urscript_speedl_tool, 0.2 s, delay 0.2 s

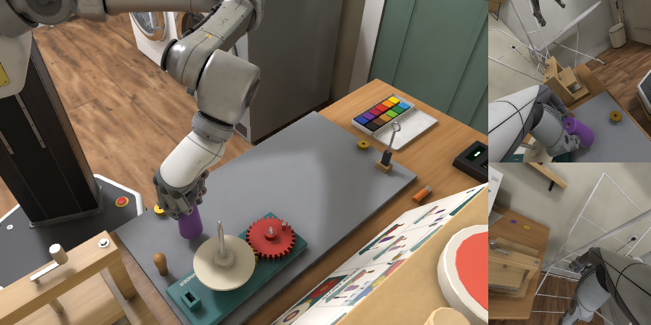R -492 361 276, 0 100 0, 27 0 -96, 104, tips 9 -10 133, 25 112 135, 7 113 135, -11 113 131. L -118 546 440, 0 100 0, 70 0 71, 16, tips 15 -27 134, 16 -71 136, 7 -47 69, -11 -45 61. Camera 651, -2 71 70, 100 3 0

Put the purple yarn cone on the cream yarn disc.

speedl(in_tool([0.000, 0.000, 0.000, 0.00, 0.00, 0.00]), a=5) # right
rq_move(0) # right
set_thumb([0.000, 0.000, 0.000]) # right
set_index([0.000, 0.000, 0.000]) # right
set_middle([0.000, 0.000, 0.000]) # right
set_ring([0.000, 0.000, 0.000]) # right
speedl(in_tool([-0.074, -0.013, -0.201, 0.00, 0.00, 0.00]), a=5) # left
rq_move(250) # left
set_thumb([0.000, 0.000, 0.000]) # left
set_index([0.000, 0.000, 0.000]) # left
set_middle([0.000, 0.000, 0.000]) # left
set_ring([0.000, 0.000, 0.000]) # left
